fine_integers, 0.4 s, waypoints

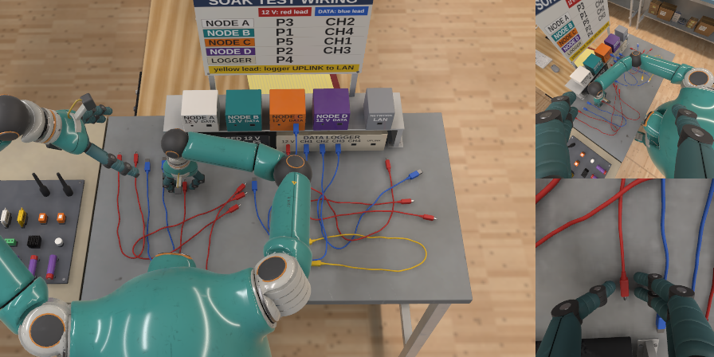R 489 -56 877, 6 3 -100, 14 99 4, 24, tips 0 -21 145, 12 20 147, -12 20 147. L 295 29 1414, 19 -60 -78, -95 -30 0, 126, tips 0 75 145, 12 -74 147, -12 -74 147. Base. Camera -428 -143 2433, 50 -8 -86, -19 -98 -2
48923,-5562,87739,2235,30792,561,2444,0,-2125,14504,1151,2016,14688,-1152,2041,14664,29474,2867,141447,21293,-15586,7591,12610,0,7513,14545,1152,-7403,14656,-1151,-7403,14656,0,0,0

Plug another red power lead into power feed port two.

48920,-5535,87460,2243,30791,573,2283,0,-1976,14557,1151,1771,14686,-1151,1858,14669,29472,2863,141428,21291,-15584,7583,12610,0,7513,14545,1151,-7403,14656,-1152,-7404,14655,-3,5,0
